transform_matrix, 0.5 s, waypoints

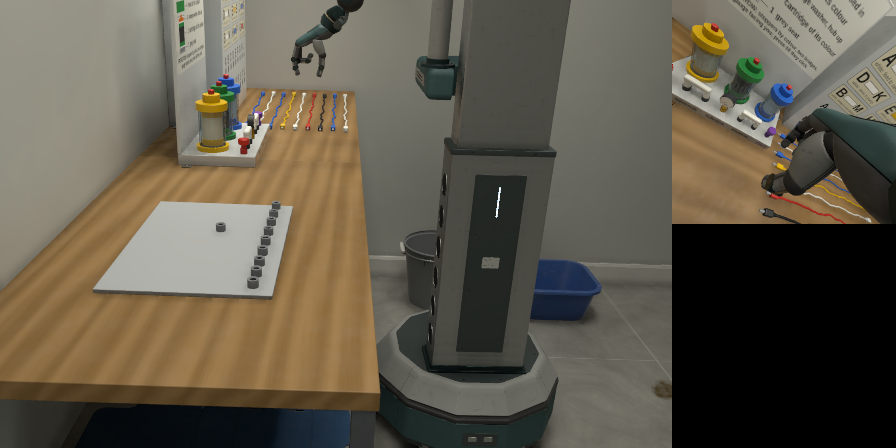R 178 507 203, 0 0 -100, 26 97 0, 32, tips 15 14 125, 15 79 126, 6 43 74. Base. Camera -1812 467 518, 93 -3 -37, -2 -100 3
matrix: -0.967 0.256 0.000 0.178 0.256 0.967 0.002 0.507 0.000 0.002 -1.000 0.203; gripper: 0.032; thumb: 0.015 0.014 0.125; index: 0.015 0.079 0.126; middle: 0.006 0.043 0.074
base: 0.000 0.000 0.000

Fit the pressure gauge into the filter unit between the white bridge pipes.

done
